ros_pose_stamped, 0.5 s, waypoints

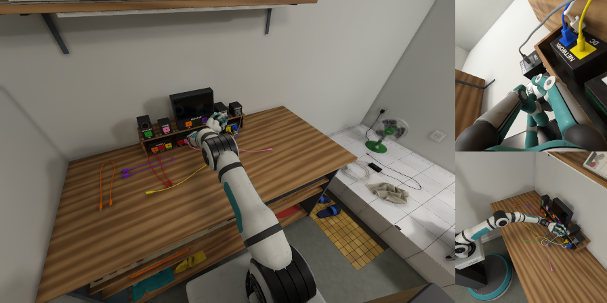R 868 -207 150, 46 -89 1, 89 46 3, 33, tips 0 28 100, 14 -4 149, 14 12 150, -13 23 147, -17 -6 147. Base. Camera 20 153 735, 67 -30 -68, -41 -91 0
pose: {position: {x: 0.8685, y: -0.2069, z: 0.1501}, orientation: {x: 0.375, y: 0.596, z: -0.358, w: 0.613}}
gripper: {position: 0.0326}
thumb: {thumb_x: 0.0000, thumb_y: 0.0278, thumb_z: 0.0996}
index: {index_x: 0.0137, index_y: -0.0039, index_z: 0.1487}
middle: {middle_x: 0.0143, middle_y: 0.0122, middle_z: 0.1495}
ring: {ring_x: -0.0133, ring_y: 0.0226, ring_z: 0.1472}
little: {little_x: -0.0166, little_y: -0.0060, little_z: 0.1467}
base: {forward: 0.0000, left: 0.0000, turn_left: 0.000}

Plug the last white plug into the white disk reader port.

pose: {position: {x: 0.7963, y: -0.2108, z: 0.1638}, orientation: {x: 0.502, y: 0.626, z: -0.318, w: 0.505}}
gripper: {position: 0.0320}
thumb: {thumb_x: 0.0000, thumb_y: 0.0277, thumb_z: 0.0990}
index: {index_x: 0.0163, index_y: -0.0050, index_z: 0.1472}
middle: {middle_x: 0.0129, middle_y: 0.0179, middle_z: 0.1471}
ring: {ring_x: -0.0128, ring_y: 0.0184, ring_z: 0.1461}
little: {little_x: -0.0169, little_y: -0.0059, little_z: 0.1468}
base: {forward: 0.0000, left: 0.0001, turn_left: 0.000}
